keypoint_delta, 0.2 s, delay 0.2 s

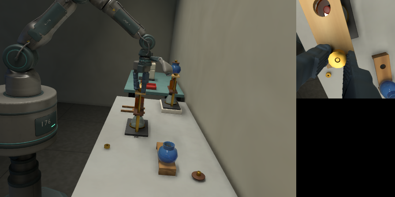R 0 298 1138, 0 100 1, 84 0 -54, 26. Base. Camera 557, 3 29 96, 100 -10 0

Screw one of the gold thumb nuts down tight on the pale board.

R494501495524499507471499493 B500500500
